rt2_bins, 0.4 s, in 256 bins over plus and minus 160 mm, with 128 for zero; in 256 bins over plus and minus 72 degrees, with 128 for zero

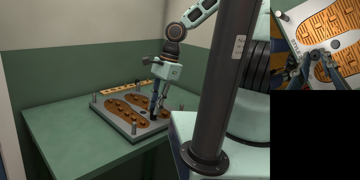R 295 179 929, -10 18 -98, 89 46 0, 25. Base. Camera -376 280 1284, 92 -3 -39, -1 -100 5

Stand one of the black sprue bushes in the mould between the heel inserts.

0 128 128 126 129 128 128 229 128 128 128
